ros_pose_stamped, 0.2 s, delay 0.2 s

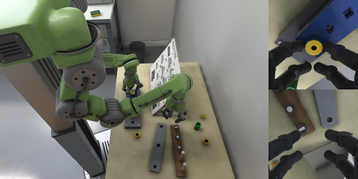R 409 -220 151, 0 0 -100, -69 73 0, 35, tips 18 -26 146, 18 25 146, -18 25 146, -18 -26 147. L 277 68 81, -3 7 -100, -91 -42 0, 25, tips 18 21 147, 18 -20 147, -18 -10 143, -18 9 143. Base. Camera 113 -603 927, 17 62 -77, 94 -32 -5
right_pose: {position: {x: 0.4085, y: -0.2201, z: 0.1510}, orientation: {x: 0.370, y: -0.929, z: -0.001, w: 0.002}}
right_gripper: {position: 0.0347}
right_thumb: {thumb_x: 0.0182, thumb_y: -0.0255, thumb_z: 0.1462}
right_index: {index_x: 0.0184, index_y: 0.0252, index_z: 0.1464}
right_middle: {middle_x: -0.0184, middle_y: 0.0250, middle_z: 0.1463}
right_ring: {ring_x: -0.0184, ring_y: -0.0255, ring_z: 0.1468}
left_pose: {position: {x: 0.2767, y: 0.0683, z: 0.0815}, orientation: {x: -0.842, y: 0.538, z: 0.029, w: 0.021}}
left_gripper: {position: 0.0253}
left_thumb: {thumb_x: 0.0180, thumb_y: 0.0209, thumb_z: 0.1466}
left_index: {index_x: 0.0184, index_y: -0.0204, index_z: 0.1467}
left_middle: {middle_x: -0.0184, middle_y: -0.0098, middle_z: 0.1427}
left_ring: {ring_x: -0.0184, ring_y: 0.0089, ring_z: 0.1426}
base: {forward: 0.0000, left: 0.0000, turn_left: 0.000}

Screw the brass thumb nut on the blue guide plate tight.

right_pose: {position: {x: 0.4084, y: -0.2200, z: 0.1510}, orientation: {x: 0.370, y: -0.929, z: -0.001, w: 0.002}}
right_gripper: {position: 0.0345}
right_thumb: {thumb_x: 0.0182, thumb_y: -0.0256, thumb_z: 0.1461}
right_index: {index_x: 0.0184, index_y: 0.0253, index_z: 0.1463}
right_middle: {middle_x: -0.0184, middle_y: 0.0251, middle_z: 0.1463}
right_ring: {ring_x: -0.0184, ring_y: -0.0250, ring_z: 0.1460}
left_pose: {position: {x: 0.2674, y: 0.0580, z: 0.0804}, orientation: {x: -0.988, y: 0.151, z: 0.035, w: 0.006}}
left_gripper: {position: 0.0317}
left_thumb: {thumb_x: 0.0180, thumb_y: 0.0237, thumb_z: 0.1464}
left_index: {index_x: 0.0184, index_y: -0.0242, index_z: 0.1462}
left_middle: {middle_x: -0.0184, middle_y: -0.0223, middle_z: 0.1458}
left_ring: {ring_x: -0.0184, ring_y: 0.0225, ring_z: 0.1458}
base: {forward: -0.0001, left: 0.0000, turn_left: 0.000}
